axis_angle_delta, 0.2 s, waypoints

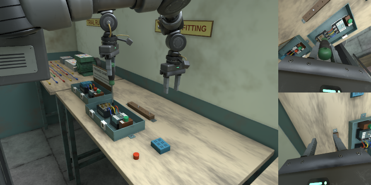R 618 -149 982, 0 0 -100, -100 -7 0, 54. L 404 22 1051, 2 0 -100, -70 -72 -1, 34. Camera 73 -736 1272, 50 78 -36, 85 -53 2

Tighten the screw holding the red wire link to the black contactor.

right position: 0.0 0.0 0.0
left position: -0.1 0.0 0.0; rotation: -0.28 0.00 0.96 0.4; gripper: 0.0
